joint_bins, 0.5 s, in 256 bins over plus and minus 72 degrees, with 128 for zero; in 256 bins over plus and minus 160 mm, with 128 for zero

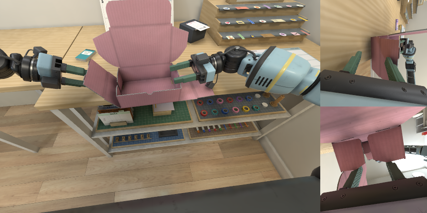R joints 112 46 -86 84 -16 54 -91, 579 -102 874, -5 98 -17, -100 -5 1, 59. L joints 108 59 -70 96 -54 54 -165, 585 202 873, 21 -83 -52, -22 -56 80, 60. Torso joints 270. Base. Camera 228 -8 1161, 59 -7 -80, -11 -99 0

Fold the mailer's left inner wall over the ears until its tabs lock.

127 128 128 127 128 128 127 138 131 123 123 130 125 123 133 140 128 128 128 128
